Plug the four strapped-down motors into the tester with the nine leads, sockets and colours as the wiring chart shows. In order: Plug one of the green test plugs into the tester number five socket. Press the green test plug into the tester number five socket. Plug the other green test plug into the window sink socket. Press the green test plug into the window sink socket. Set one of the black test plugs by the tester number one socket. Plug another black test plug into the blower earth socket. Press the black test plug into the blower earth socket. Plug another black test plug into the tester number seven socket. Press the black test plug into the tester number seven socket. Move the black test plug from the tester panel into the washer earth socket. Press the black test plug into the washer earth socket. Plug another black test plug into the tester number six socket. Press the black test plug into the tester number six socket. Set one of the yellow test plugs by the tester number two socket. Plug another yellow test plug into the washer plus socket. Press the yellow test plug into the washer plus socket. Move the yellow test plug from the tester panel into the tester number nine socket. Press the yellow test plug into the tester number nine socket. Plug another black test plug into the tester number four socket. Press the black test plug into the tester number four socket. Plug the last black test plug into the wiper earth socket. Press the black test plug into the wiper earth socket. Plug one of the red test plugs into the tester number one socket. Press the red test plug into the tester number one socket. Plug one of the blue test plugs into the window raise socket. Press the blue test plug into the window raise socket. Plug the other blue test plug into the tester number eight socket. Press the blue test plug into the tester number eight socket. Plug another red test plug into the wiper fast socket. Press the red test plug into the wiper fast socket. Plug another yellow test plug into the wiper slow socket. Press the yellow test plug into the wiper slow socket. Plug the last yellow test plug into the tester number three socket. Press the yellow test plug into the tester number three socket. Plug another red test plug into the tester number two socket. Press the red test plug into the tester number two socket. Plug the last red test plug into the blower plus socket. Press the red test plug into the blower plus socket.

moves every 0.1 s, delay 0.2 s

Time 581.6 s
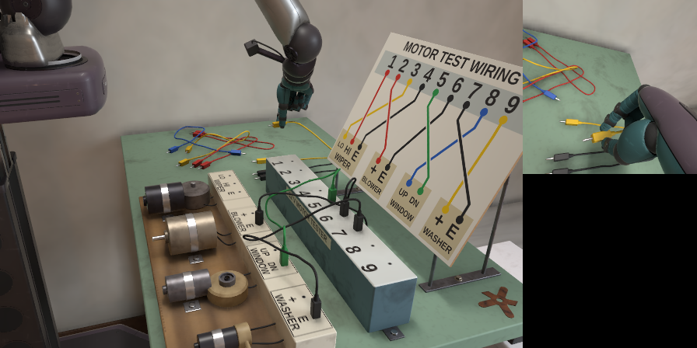C526 R511588509487599503517499599000t509537624i519555626m506545563r490543556l478542551e466463471

R500473474498491479500t504509497i500489496
R501478470498491479500t503508498i499490497
R502485466499491478500
R503490464499491478500m500500501r500500501e487491465
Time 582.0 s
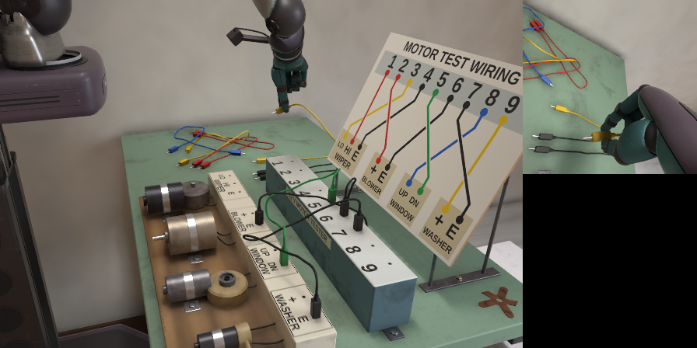C526 R512578502512599500506500600000t509535624i517555626m506545563r490543556l478542551e457453465

R503496463500491478500e491496462
R503499462501491478500
R502502461502491478500
R503503461502491478500
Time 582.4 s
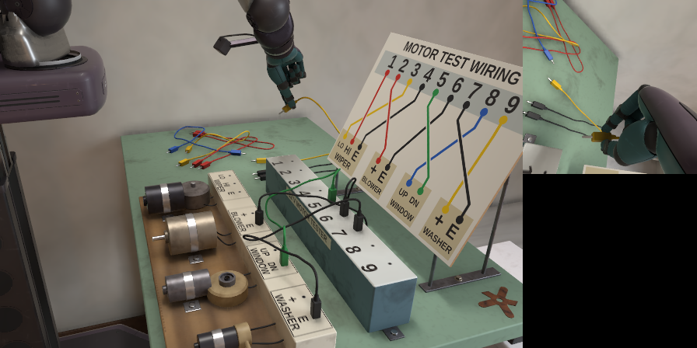C526 R515574490537593502495500600001t509534624i517555626m506545563r490543557l478542551e453451453

R504505461502491478500
R504508462503490478500
R503515466504490478500
R502522471504491478500
